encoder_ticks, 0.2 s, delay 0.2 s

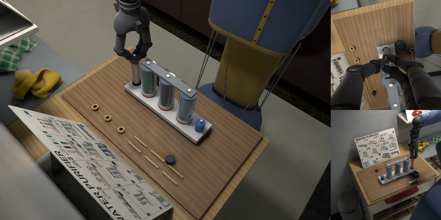R joints 130 42 -120 126 -71 22 9, 616 -214 185, 0 1 -100, -94 33 0, 0, tips 0 -12 175, 15 10 178, -15 -1 173. Torso joints 572. Camera 1069 231 760, -48 -32 -82, -60 80 4
3532,2525,680,3480,1235,2302,2149,0,0,-12,175,15,10,178,-15,-1,173,572

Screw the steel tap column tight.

3516,2528,699,3474,1216,2299,2663,0,0,8,165,15,-8,169,-15,-7,170,573
